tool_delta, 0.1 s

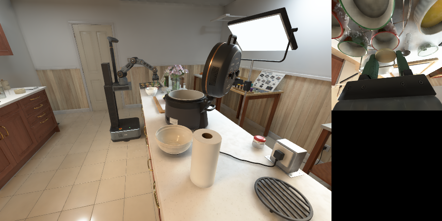R -148 431 1986, 6 94 -34, 99 -1 14, 45. Base. Camera 545, 0 40 92, 100 1 0

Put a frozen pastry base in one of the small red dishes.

R504501510500500500498 B500500500
